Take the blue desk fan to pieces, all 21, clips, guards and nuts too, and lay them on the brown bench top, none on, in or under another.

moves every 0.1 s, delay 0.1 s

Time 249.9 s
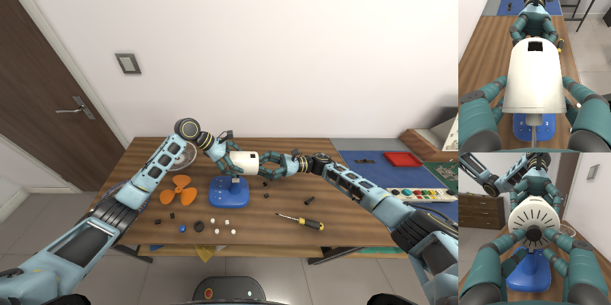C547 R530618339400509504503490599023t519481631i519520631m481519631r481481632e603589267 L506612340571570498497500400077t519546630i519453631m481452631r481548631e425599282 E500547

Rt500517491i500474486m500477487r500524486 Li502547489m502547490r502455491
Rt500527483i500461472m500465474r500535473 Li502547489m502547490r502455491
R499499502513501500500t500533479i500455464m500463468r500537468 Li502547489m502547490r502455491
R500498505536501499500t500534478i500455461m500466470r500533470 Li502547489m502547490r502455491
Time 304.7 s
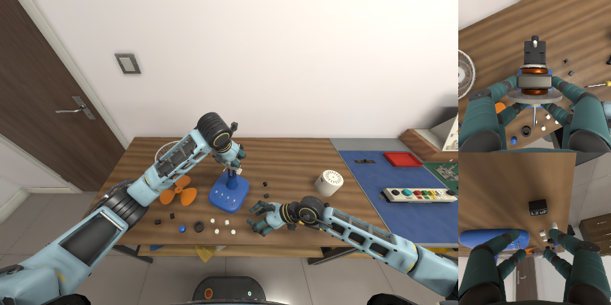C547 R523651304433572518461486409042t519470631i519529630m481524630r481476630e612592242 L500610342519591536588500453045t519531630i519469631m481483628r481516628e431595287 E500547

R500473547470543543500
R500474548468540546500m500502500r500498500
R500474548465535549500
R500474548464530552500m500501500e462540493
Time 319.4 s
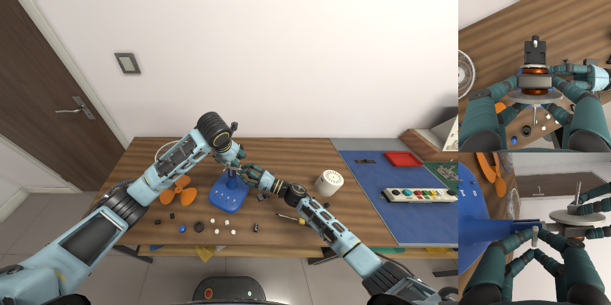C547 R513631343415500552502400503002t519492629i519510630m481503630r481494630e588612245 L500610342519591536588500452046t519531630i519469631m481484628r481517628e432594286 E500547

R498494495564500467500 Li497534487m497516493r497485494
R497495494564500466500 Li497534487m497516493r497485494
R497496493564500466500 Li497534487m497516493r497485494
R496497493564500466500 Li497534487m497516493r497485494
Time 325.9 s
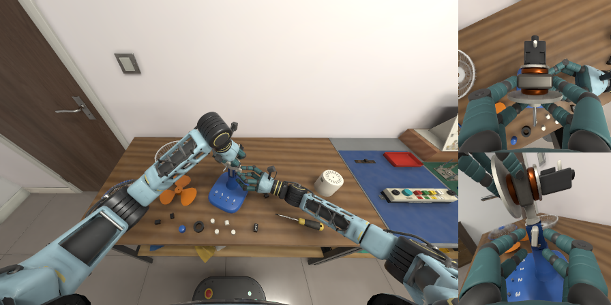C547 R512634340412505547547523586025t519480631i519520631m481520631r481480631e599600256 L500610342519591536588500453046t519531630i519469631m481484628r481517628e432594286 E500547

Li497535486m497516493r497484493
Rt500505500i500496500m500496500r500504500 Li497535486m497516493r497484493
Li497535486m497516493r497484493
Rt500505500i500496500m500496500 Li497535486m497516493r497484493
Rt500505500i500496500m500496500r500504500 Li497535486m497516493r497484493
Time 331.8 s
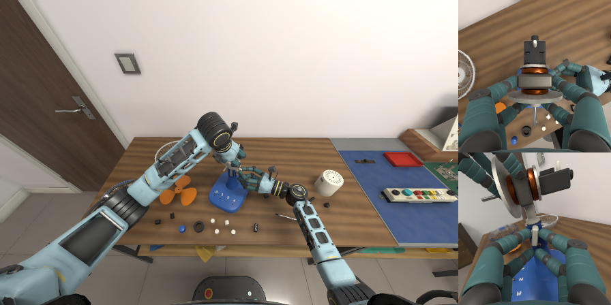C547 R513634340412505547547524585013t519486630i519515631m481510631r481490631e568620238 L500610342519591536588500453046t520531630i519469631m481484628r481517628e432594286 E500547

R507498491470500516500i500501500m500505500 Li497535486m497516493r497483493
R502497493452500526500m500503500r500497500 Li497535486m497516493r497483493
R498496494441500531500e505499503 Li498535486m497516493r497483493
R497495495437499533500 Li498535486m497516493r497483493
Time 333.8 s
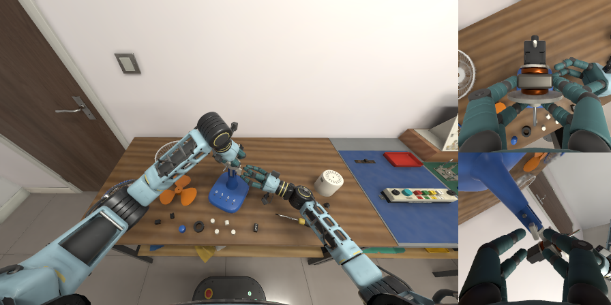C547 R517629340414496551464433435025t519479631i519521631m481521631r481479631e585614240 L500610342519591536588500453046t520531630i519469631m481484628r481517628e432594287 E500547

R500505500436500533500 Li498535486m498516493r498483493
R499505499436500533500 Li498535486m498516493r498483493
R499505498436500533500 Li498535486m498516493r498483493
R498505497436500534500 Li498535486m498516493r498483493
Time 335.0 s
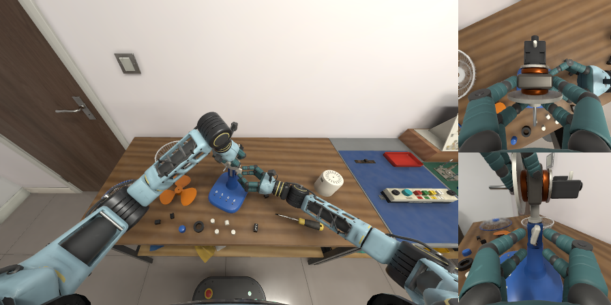C547 R513634340412505548548508587025t519479631i519521631m481521631r481479631e599601254 L500610342519591536588500453046t519531630i519469631m481484628r481517628e432594286 E500547

Li498535486m498516493r498483493
Li498535486m498516493r498483493
Li498535486m498516493r498483493
Rt500505500i500496500m500496500r500505500 Li498535486m498516493r498483493
Li498535486m498516493r498483493
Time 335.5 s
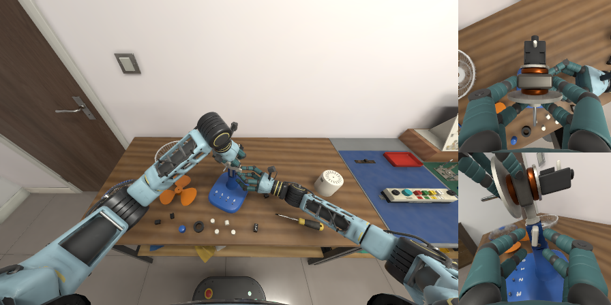C547 R512634340412505547547523585025t519479631i519521631m481521631r481479631e599600255 L500610342519591536588500453046t519531630i519469631m481484628r481517628e432594286 E500547

Rt499505500i500496500m500496500r500505500 Li498535486m498516493r498483493
Rt499505500i500496500m500496500r500505500 Li498535486m498516493r498483493
Rt500505500i500496500m500496500r500505500 Li498535486m498516493r498483493
Rt500505500i500496500m500496500r500505500 Li498535486m498516493r498483493
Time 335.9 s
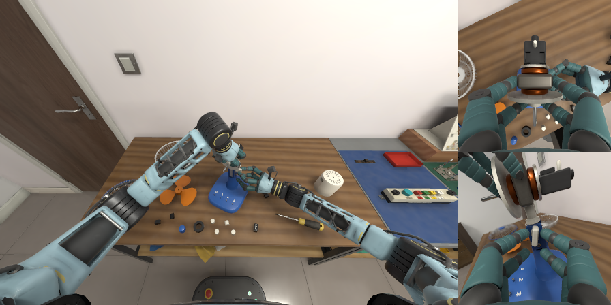C547 R512634340412505547547523585015t518485631i519516631m481516631r481485631e599601255 L500610342519591536588500453046t519531630i519469631m481484628r481517628e432594286 E500547

Rt500505500i500496500m500496500r500505500 Li498535486m498516493r498483493
Rt500505500i500496500m500496500r500505500 Lt500476493i498535486m498516493r498483493
Rt500499500i500501500m500496500r500505500 Li498535486m498516493r498483493
Rm500496500r500505500 Li498535486m498516493r498483493
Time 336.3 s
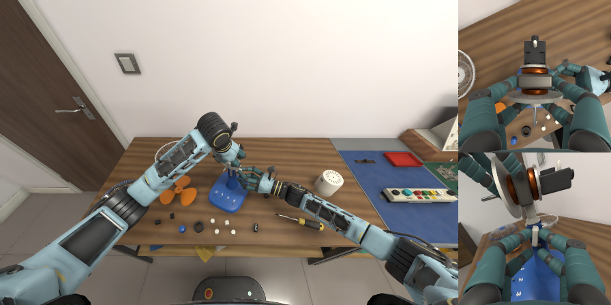C547 R512634340412505547547523585007t518490631i519513631m481512631r481491631e599601255 L500610342519591536588500453046t519531630i519469631m481484628r481517628e432594286 E500547

Rt500499499m500496500 Li498535486m498516493r498483493
Rm500496500 Li498535486m498516493r498483493
Rm500495500 Li498535486m498516493r498483493
Rt500514494i500479490m500480489r500521488 Li498535486m498516493r498483493
Rt500527483i500461472m500463470r500539468 Li498535486m498516493r498483493
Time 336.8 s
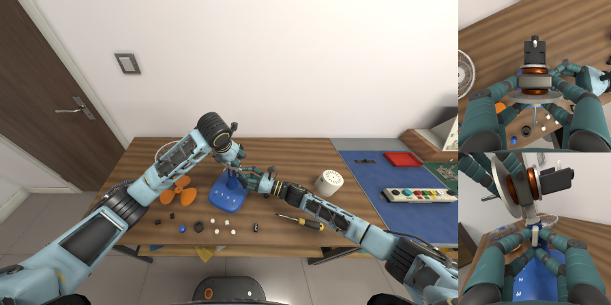C547 R512634340412505547547523585009t518489631i519514631m481508631r481494632e599601255 L500610342519591536588500453046t519531630i519469631m481484628r481517628e432594286 E500547

Rt500534473i500453455m500455451r500546449 Li498535486m498516493r498483493
R499499499504500498500i500454456m500456453 Li498535486m498516493r498483493
R501499501521500489500t500532475r500545450 Li498535486m498516493r498483493
R502499502541500479500t500532476 Li498535486m498516493r498483493
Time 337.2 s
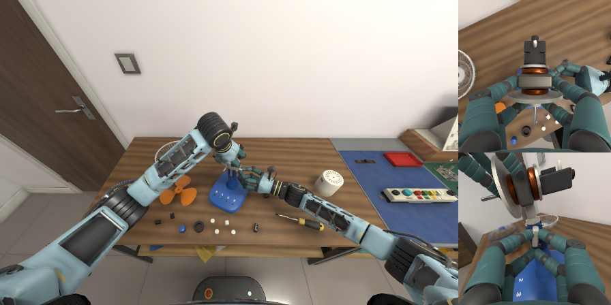C547 R512634340412505547547522586002t518493629i519511630m481505630r481496631e599601255 L500610342519591536588500453046t519531630i519469631m481484628r481517628e432594286 E500547

R502498503556500471500 Li498535486m498516493r498483493
R503497504562500467500 Li498535486m498516493r498483493
R502496503564500466500 Li498535486m498516493r498483493
R502494503564500466500 Li498535486m498516493r498483493
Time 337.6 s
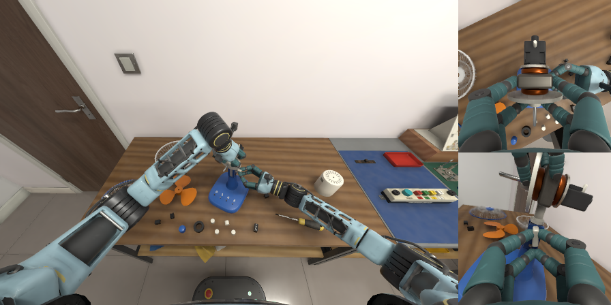C547 R513634341413505549546473584002t518493629i519511630m481505630r481496631e597604252 L500610342519591536588500453046t519531630i519469631m481484628r481517628e432594286 E500547

R501493502564500466500e483517486 Li498535486m498516493r498483493
R501493501564500466500 Li498535486m498516493r498483493
R500493500564500466500 Li498535486m498516493r498484493
R499492499564500467500 Li498535486m498516493r498484493
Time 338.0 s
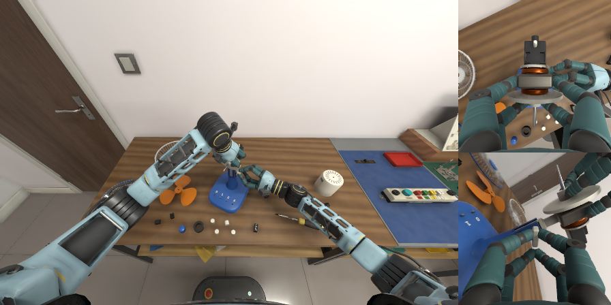C547 R514632343415502552516406531002t518493629i519511630m481505630r481496631e592609248 L500610342519591536588500453046t519531630i519469631m481484628r481517628e431594286 E500547

R498493497564500467500 Li498535486m498516493r498484493
R497493496564500466500 Li498535486m498516493r498484493
R497494495564500466500 Li498535486m498517493r498484493
R496495494564500466500 Li498535486m498517493r498484493
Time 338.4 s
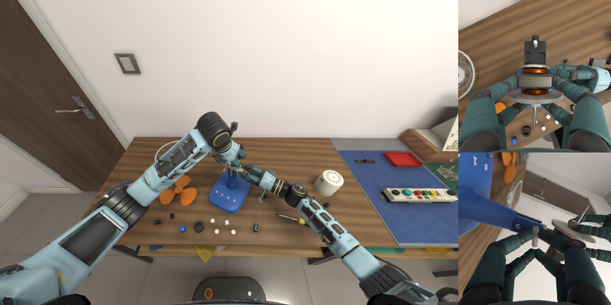C547 R514630343414498552478411459002t518493629i519511630m481505630r481496631e586613244 L500610342519591536588500452046t519531630i519469631m481484628r481517628e431594286 E500547

R496496494564500467500 Li498535486m498517493r498484493
R495497493564500466500 Li498535486m498517493r498484493
R495498493565500466500 Li498535486m498517493r498484493
R495500493565500466500 Lt500477493i498535486m498517493r498484493
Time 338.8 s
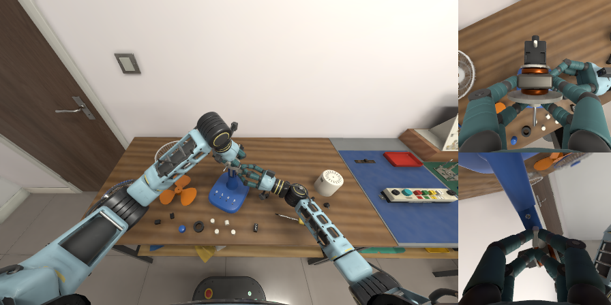C547 R513629341413495549454475415002t518493629i519511630m481505630r481496631e580616242 L500610342519591536588500452046t519531630i519469631m481484628r481517628e431594287 E500547

R495501493564500466500e483506497 Li498535486m498517493r498484493
R496503494564500466500 Li498535486m498516493r498484494
R496504494564500466500 Lt500476493i498535486m498516493r498484494
R496505495564500466500 Li498535486m498516493r498484494
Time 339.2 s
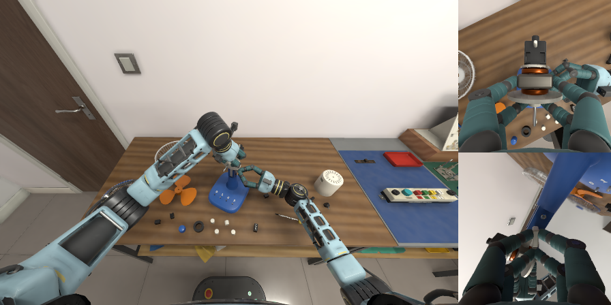C547 R512629340411496545460555427002t518493629i519511630m481505630r481496631e575618240 L500610342519591536588500452046t519531630i519469631m481484628r481517628e431594287 E500547

R497505496564500466500 Lt500477493i498535486m498516493r498484493
R498506497564500466500 Li498535486m498516493r498484493
R499506499564500466500 Lt500476493i498535486m498516493r498484493
R499506500564500466500 Li498535486m498516493r498484493
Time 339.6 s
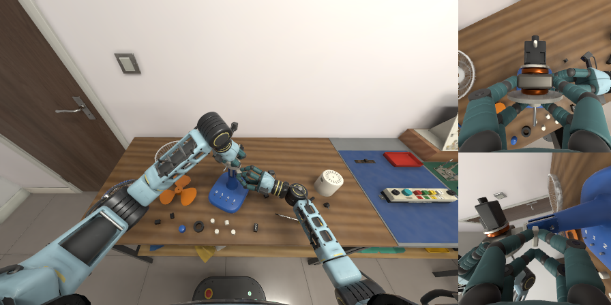C547 R511631338410499543493599487002t519493629i519511630m481505630r481496631e572619240 L500610342519591536588500452046t519531630i519469631m481484628r481517628e432594287 E500547

R500505501564500466500 Li498535486m498516493r498484493
R500505502564500466500 Li498535486m498516493r498484493
R501504503564500466500e490502500 Li498535486m498516493r498484493
R501503503561500468500e490502500 Li498535486m498516493r498484493
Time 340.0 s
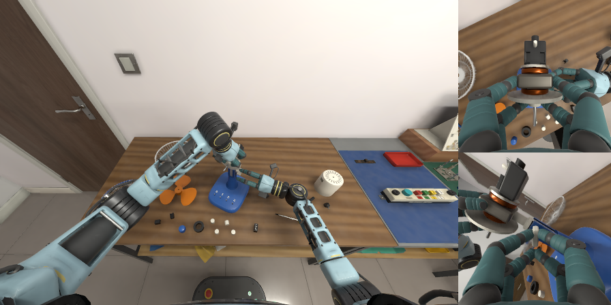C547 R512633339410504544531577556002t519493629i519511630m481505630r481496631e570620239 L500610342519591536588500453046t519531630i519469631m481484628r481517628e432594286 E500547

R502501501544500477500 Li498535486m498516493r498484493
R503500498524500487500 Li498535486m498516493r498484493
R504499497 Li498535486m498516493r498484493
R504499496 Li498535486m498517493r498484493
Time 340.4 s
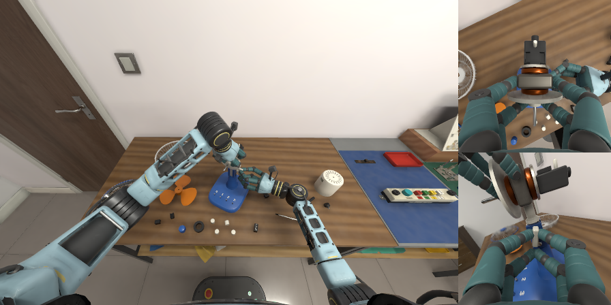C547 R513634340412505547546525585002t519493629i519511630m481505630r481496631e568620238 L500610342519591536588500453046t519531630i519469631m481484628r481517628e432594286 E500547

Li498535486m498517493r498484493
Li498535486m498517493r498484493
Rt500531477i500454455 Li498535486m498516493r498484493
Li498535486m498516493r498484493
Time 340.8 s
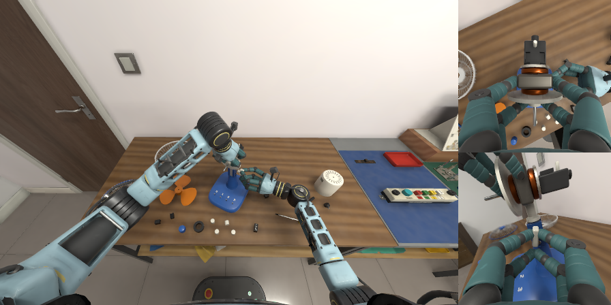C547 R514634339412505547547523585002t519493629i519511630m481505630r481496631e569620237 L500610342519591536588500453046t519531630i519469631m481484628r481517628e432594286 E500547

Li498535486m498516493r498484493
Li498535486m498516493r498484493
R505499495t500527482i500457463m500460462r500542459 Li498535486m498517493r498484493
R515499490t500523486i500462471m500465470r500537468 Li498535486m498517493r498484493
R522500485500499497500t500518491i500469480m500471479r500532477 Li498535486m498516493r498484493
R522502482501497491500t500512494i500476486m500478486r500524484 Li498535486m498516493r498484493
R517504480501494483500t500508497i500482492m500485491r500518490 Li498535486m498516493r498484493
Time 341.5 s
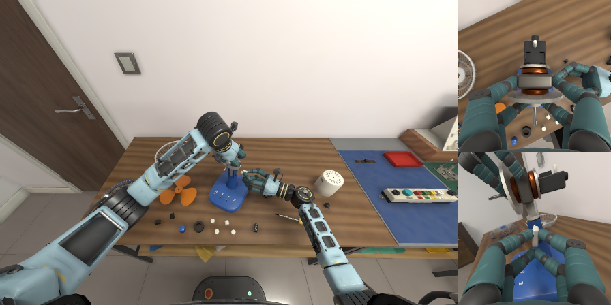C547 R517634338412505547547523585003t519492629i519511630m481505630r481496631e571620235 L500610342519591536588500453046t519531630i519469631m481484628r481517628e432594286 E500547

R510507479502492474500t500507498i500485493m500487493r500515492 Li498535486m498517493r498484493
R506509479502490469500t500506498i500488494m500489494r500513493e534488501 Li498535486m498517493r498484493
R503510479501488466500t500506498i500489495m500490495r500512494e532487506 Li498535486m498517493r498484493
R503510479501486466500t500505498i500491496m500491495r500510495 Li498535486m498516493r498484493
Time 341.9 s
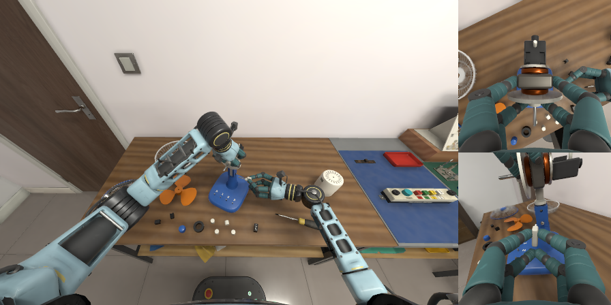C547 R523636331412523542545513588004t518490630i519511630m481506630r481496631e581617232 L500610342519591536588500453046t519531630i519469631m481484628r481517628e432594286 E500547

R503510479500484466500i500491497m500491496 Li498535486m498516493r498484494
R503510479500482467500t500504498i500492497m500492496r500509496 Li498535486m498516493r498484493
R502511479499481468500 Li498535486m498517493r498484493
R502511479498480469500i500492497m500492497r500508496 Li498535486m498517493r498484493
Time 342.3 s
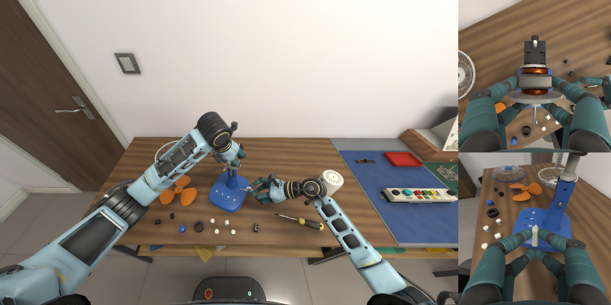C547 R524641323424560526529496596005t518490631i519512630m481507630r481496631e591612237 L500610342519591536588500453046t519531630i519469631m481484628r481517628e432594287 E500547

R502511479497479469500t500504499i500493497e503491532 Li498535486m498517493r498484493
R502512480496479470500m500493497 Li498535486m498516493r498484493
R501512480495478471500 Li498535486m498516493r498484493
R501516483495481476500 Li498535486m498516493r498484494
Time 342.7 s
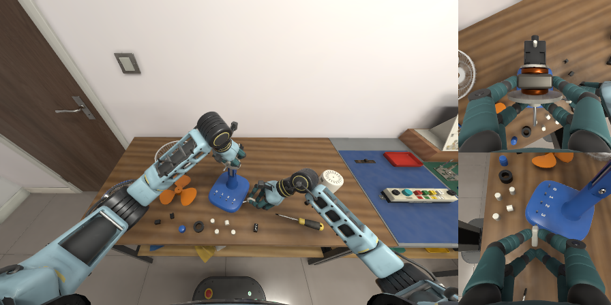C547 R525645317443581511507492599006t518490631i519512630m481507631r481496631e594608246 L500610342519591536588500453046t519531630i519469631m481484628r481517628e431594286 E500547

R500524488496486484500 Li498535486m498517493r498484494
R500526493497492491500 Li498535486m498517493r498484493
R499521496 Li498535486m498516493r498484493
R502514498 Li498535486m498516493r498484493
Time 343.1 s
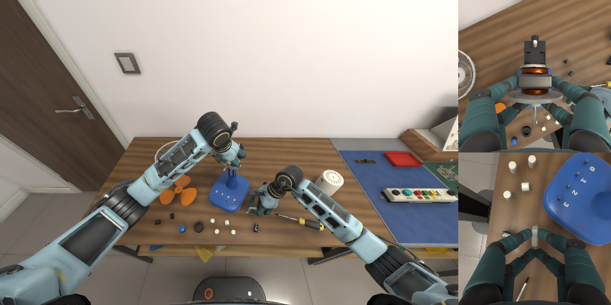C547 R526654312465594496485499599006t518490631i519512630m481507631r481496631e592607253 L500610342519591536588500453046t519531630i519469631m481484628r481517628e432594286 E500547

R507509499 Li498535486m498516493r498484493
R512507501 Li498535486m498516493r498484493
R514507501 Li498535486m498516493r498484493
R514509502e503500496 Li498535486m498516493r498484493
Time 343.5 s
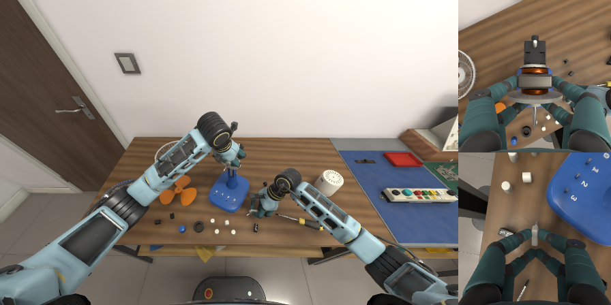C547 R528658312466594495484500599005t518490631i519511630m481507631r481496631e592607253 L500610342519591536588500453046t519531630i519469631m481484628r481517628e432594286 E500547

R513511501 Li498535486m498517493r498484494
R511512501t500505498i500494498 Li498535486m498517493r498484493
R510512501 Li498535486m498516493r498484493
R507510500 Li498535486m498516493r498484493
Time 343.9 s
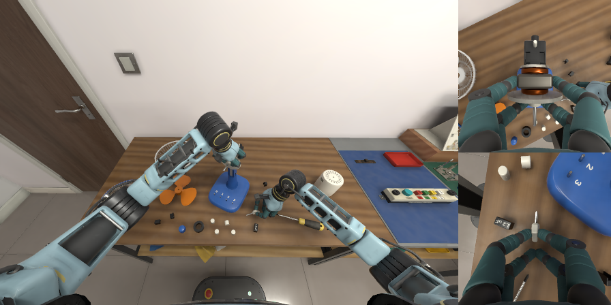C547 R533661312466594494484500599005t518490631i519511630m481507631r481496631e593607251 L500610342519591536588500453046t519531630i519469631m481484628r481517628e432594286 E500547

R504506499 Li498535486m498516493r498484493
Li498535486m498516493r498484493
Li498535486m498517493r498484494
Li498535486m498517493r498484494
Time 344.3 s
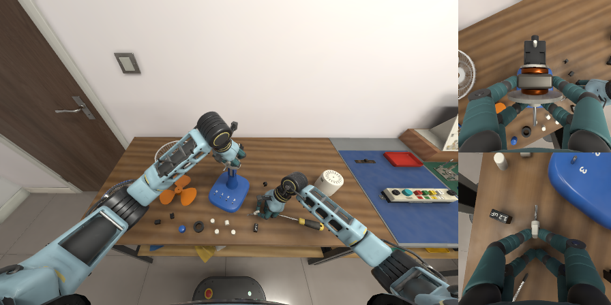C547 R535664313466594495484500599005t519490631i519512630m481507631r481496631e594607250 L500610342519591536588500453046t519531630i519469631m481484628r481517628e432594286 E500547

Li498535486m498516493r498484493
Rt500504499i500496499m500495498r500506498 L499502498t500482495i498527491m498513495r498487495
R499499499t500501499i500499499m500498499r500502499 Lt500494499i499510498m499504499r499496499
Rt500499500i500501500m500501500r500499500 L498501497t500501500i500499500m500499500r500501500
R500498499t500496500i500503500m500503500r500497500 L498500496t500503500i500497500m500497500r500503500
R500495499t500495500i500505500m500505500r500495500 L497496495t500505500i500495500m500495500r500505500
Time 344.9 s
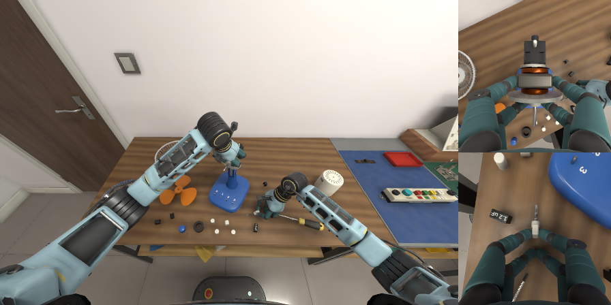C547 R535664313466594495484500599007t519489631i519513630m481508631r481495631e594607250 L500610342519591536588500453048t519532630i519468631m481483628r481518628e432594286 E500547

R500484499500502500500t500483500i500517500m500517500r500480500 L495482491t500513500i500487500m500477502r500523502
R501473499498506500500t500482500i500518500m500520500r500477500 L492469486t500511500i500489500
R509473497494521501500i500512500m500517500e507497492 L489472476504500499500t499504501i500495500m500483502r500517502
R518480494489538503500t500494500i500505500e509499481 L485487467508500498500m500492501
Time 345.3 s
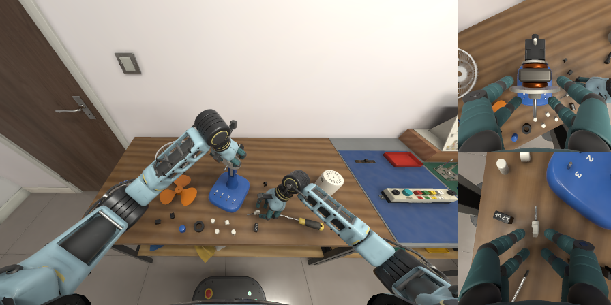C547 R536661313466594495485500599028t519478631i519522631m481518631r481484632e595606251 L500607341519591536588500453065t519541630i519460631m481471630r481530630e431594287 E500547

R525488491483553505500e510501471 L484514462514500496500
R529493490480560506500r500498500e510501467 L485536463519501495500t500499500
R531495491477563507500e507501466 L492556475522501494500m500499500e451528447
R532496491475564508500e505501466 L499567490524501493500e458523446
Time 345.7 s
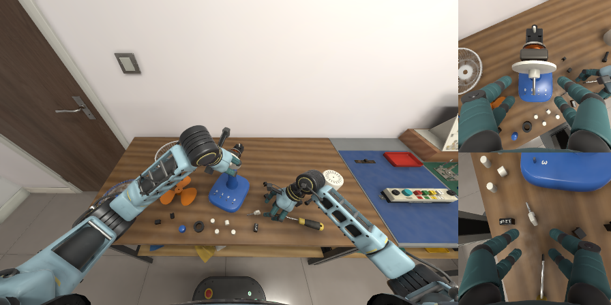C547 R543654311460592499536517592045t519469631i519530631m481531631r481470631e599606243 L494607330523584549588503453069t518542631i519457631m481459631r481541631e421600279 E500547

R533497491473564510500e501502467 L505574502525501493500e470520449
R533497491472563511500e498503468 L507577508527501493500e483520453
R532497491471562511500e495504470 L508578510528501494500e496521456
R532497490469561512500e493504473 L508574509527502494500e508521461
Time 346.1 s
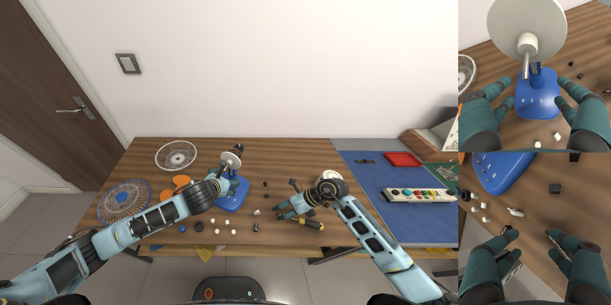C547 R554653309451587506582544536045t519469631i519530631m481531631r481470631e600606231 L495629330529565570589509455068t518542631i519457631m481458631r481541631e410608263 E500547

R532497490468560513500e491505476 L507554504519503496500
R532497491467559515500e489505479 L504530500
R531497491465557516500e488505483
R531497491464556517500e488505486
